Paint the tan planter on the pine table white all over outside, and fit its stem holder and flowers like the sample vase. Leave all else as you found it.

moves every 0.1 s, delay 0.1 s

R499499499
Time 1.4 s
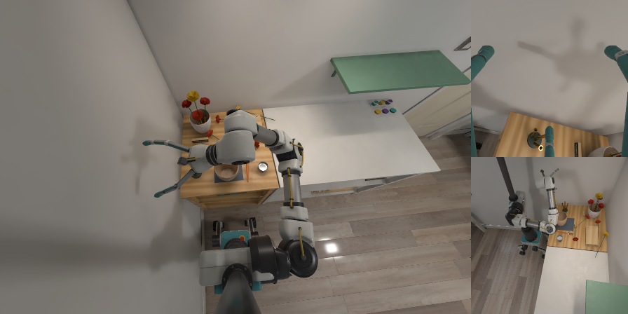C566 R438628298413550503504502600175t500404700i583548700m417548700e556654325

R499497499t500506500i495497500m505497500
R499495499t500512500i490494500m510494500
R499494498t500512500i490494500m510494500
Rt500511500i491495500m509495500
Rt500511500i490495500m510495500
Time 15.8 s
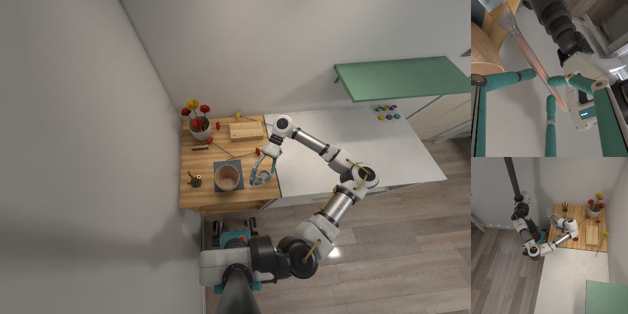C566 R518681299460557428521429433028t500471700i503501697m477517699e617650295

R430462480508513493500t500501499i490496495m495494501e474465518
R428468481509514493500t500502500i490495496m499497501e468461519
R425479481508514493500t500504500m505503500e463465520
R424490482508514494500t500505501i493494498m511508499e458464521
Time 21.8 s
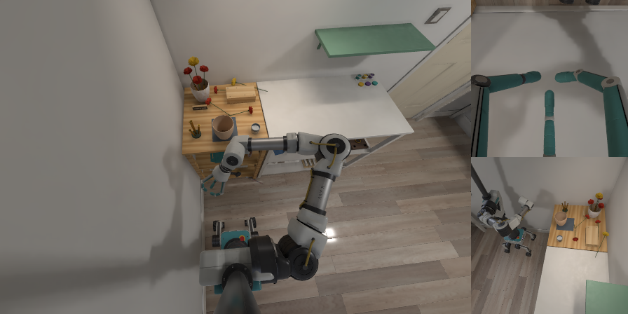C566 R467707296457586472471457414025t500479698i515508697m484509698e586630314

R545562525507500492500i502501501m499501500
R545561524508501492500
R545561524508501491500
R544561524508500492500
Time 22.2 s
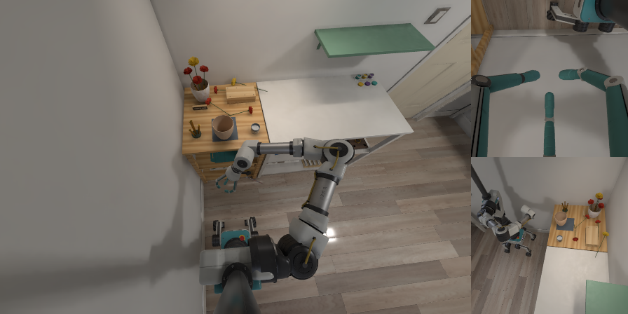C566 R483729306464591479468466412034t500476699i521511699m480512700e593637313

R544561525508500491500
R544562524508500491500
R544561524508501491500e513529496
R544562524508501491500
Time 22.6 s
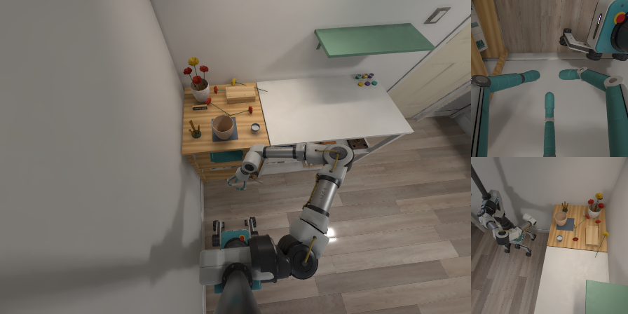C566 R499751316472595487465478409034t500476699i521511699m480512700e597644311

R544561524508501491500e514538494
R545561525509500491500
R544561524509500492500e511538492
R545562525508500492500e508538492
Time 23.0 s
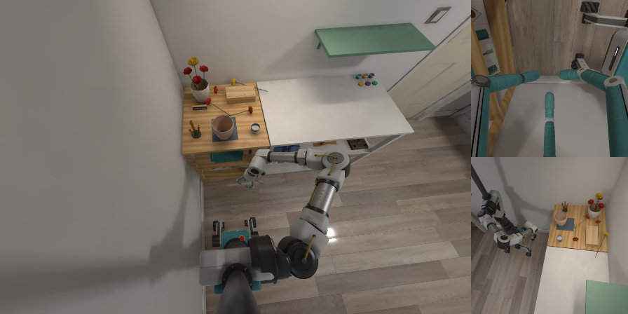C566 R515773324482598496463489408034t500476699i521511699m480512700e602655309

R544562524508501492500
R545562525508501492500
R544561524508501492500e499534495
R545562525508500492500e498539493
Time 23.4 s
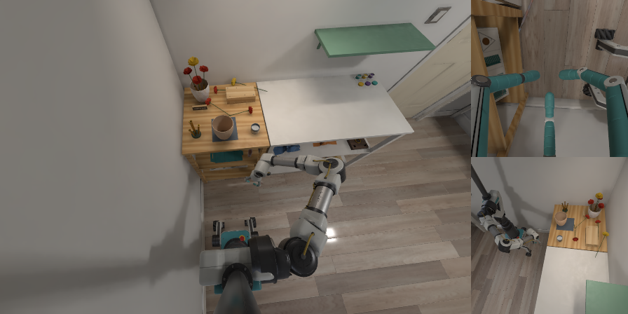C566 R531795334491599505462501408034t500476699i521511699m480512700e603667307

R545562524507500492500e495539494
R545562524507500493500e491537496
R544562524507501493500
R543563524506501494500
